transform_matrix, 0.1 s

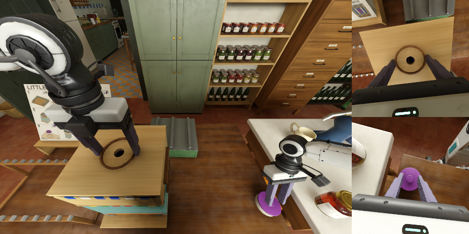R 258 -401 76, -42 -5 -91, -10 99 0, 45. L 325 164 351, 0 0 -100, 0 -100 0, 97. Base. Camera 152 0 648, 72 0 -69, 0 -100 0
right matrix: -0.904 -0.102 -0.416 0.258 -0.092 0.995 -0.045 -0.401 0.418 -0.003 -0.908 0.076; gripper: 0.045
left matrix: 1.000 0.000 0.003 0.325 0.000 -1.000 -0.001 0.164 0.003 0.001 -1.000 0.351; gripper: 0.097
base: 0.000 0.000 0.000

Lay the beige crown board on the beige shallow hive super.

right matrix: -0.902 -0.111 -0.416 0.258 -0.100 0.994 -0.049 -0.402 0.419 -0.003 -0.908 0.061
left matrix: 1.000 0.000 -0.001 0.325 0.000 -1.000 -0.001 0.165 -0.001 0.001 -1.000 0.345; gripper: 0.086
